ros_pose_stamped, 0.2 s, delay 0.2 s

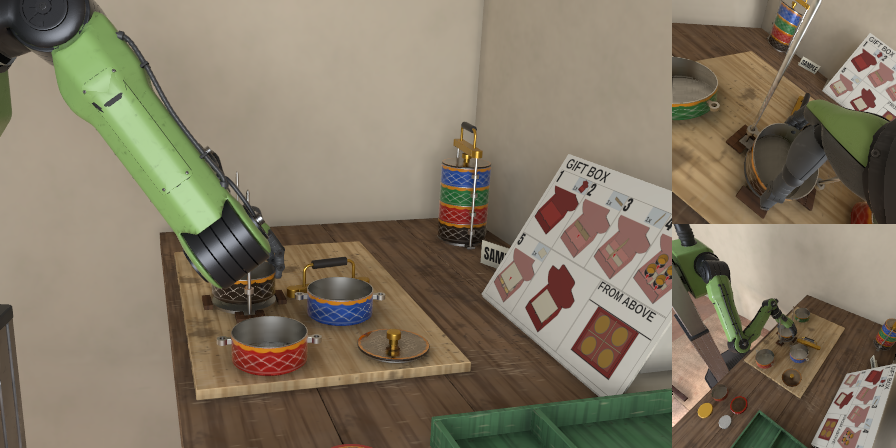R 342 -358 872, 7 5 -100, 42 -91 -2, 96, tips 14 -16 121, 22 106 124, 3 104 127, -14 100 123. Base. Camera -906 -509 1322, 96 -1 -28, 0 -100 2
pose: {position: {x: 0.3423, y: -0.3579, z: 0.8724}, orientation: {x: -0.976, y: -0.214, z: -0.040, w: 0.018}}
gripper: {position: 0.0960}
thumb: {thumb_x: 0.0144, thumb_y: -0.0162, thumb_z: 0.1214}
index: {index_x: 0.0216, index_y: 0.1062, index_z: 0.1240}
middle: {middle_x: 0.0032, middle_y: 0.1037, middle_z: 0.1273}
ring: {ring_x: -0.0137, ring_y: 0.1002, ring_z: 0.1229}
base: {forward: 0.0000, left: 0.0000, turn_left: 0.000}

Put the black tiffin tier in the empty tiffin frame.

pose: {position: {x: 0.3426, y: -0.3576, z: 0.8614}, orientation: {x: -0.976, y: -0.214, z: -0.040, w: 0.016}}
gripper: {position: 0.0909}
thumb: {thumb_x: 0.0101, thumb_y: -0.0060, thumb_z: 0.1235}
index: {index_x: 0.0210, index_y: 0.1043, index_z: 0.1251}
middle: {middle_x: 0.0037, middle_y: 0.0927, middle_z: 0.1283}
ring: {ring_x: -0.0126, ring_y: 0.0899, ring_z: 0.1244}
base: {forward: -0.0001, left: 0.0000, turn_left: 0.000}
